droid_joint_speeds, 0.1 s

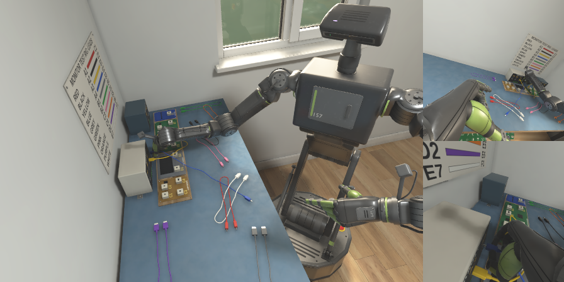R joints 28 38 15 67 -18 -95 110, 412 -698 63, 28 -30 -91, -73 -69 1, 1, tips 17 34 107, 19 56 109, 6 45 63, -10 43 56, -22 42 51. L joints 67 53 -60 100 126 -55 18, 448 81 288, -49 -71 -50, -82 57 0, 72, tips 15 12 123, 15 -106 124, 6 -43 75, -10 -40 66, -22 -39 60. Torso joints 426. Base. Camera 976 111 898, -60 -47 -65, -56 83 -9

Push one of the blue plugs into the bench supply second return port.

[0.24, 0.01, -0.12, -0.27, -0.08, -0.05, 0.02, 1.00, 0.000, 0.041, -0.030, 0.003, -0.030, -0.030, 0.000, 0.000, 0.000, 0.000, 0.000, 0.000, 0.000, 0.000, 0.000, 0.00, -0.01, 0.00, -0.01, 0.00, 0.00, 0.00, 0.25, 0.000, 0.000, 0.000, 0.000, 0.000, 0.000, 0.000, 0.000, 0.000, 0.000, 0.000, 0.000, 0.000, 0.000, 0.000, 0.000, 0.000, 0.000, 0.00]
